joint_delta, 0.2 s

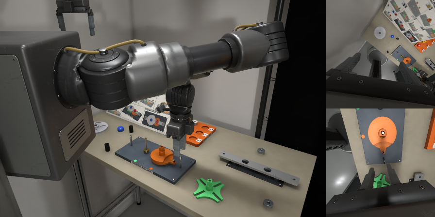R joints 105 64 -127 141 -70 -13 -89, 321 -379 105, 1 0 -100, 95 -32 1, 35. L joints 141 -6 -126 69 -75 61 156, 538 50 470, 0 0 -100, 0 -100 0, 110. Torso joints 816. Base. Camera -363 -446 586, 89 16 -42, 17 -99 -2

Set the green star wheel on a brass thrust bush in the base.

R516627490504461495335500 L500501501502500498501500 B500500500
